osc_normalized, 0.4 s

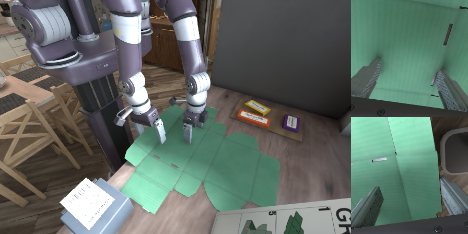R 350 -130 38, 20 0 -98, -98 -2 -20, 94. L 468 -7 15, 1 0 -100, 0 100 0, 93. Base. Camera 653 -429 497, -41 63 -66, 85 53 -2

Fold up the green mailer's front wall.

[0.230, 0.004, 0.210, 0.045, 0.017, 0.008, -1.00, 0.000, 0.000, 0.000, 0.000, 0.000, 0.000, -0.98, 0.000, 0.000, 0.000]
